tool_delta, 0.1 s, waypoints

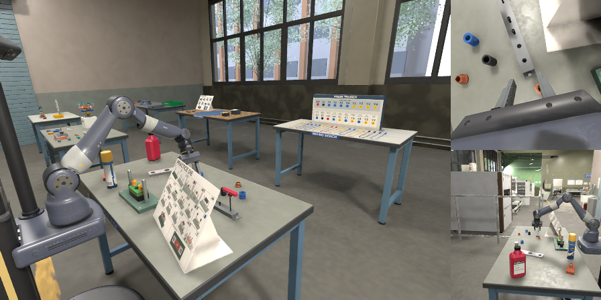R -174 477 1141, 28 88 -39, -80 -1 -60, 44. Base. Camera 580, -1 29 96, 100 4 0

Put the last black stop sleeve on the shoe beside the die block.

R547428549501500500500 B500500500
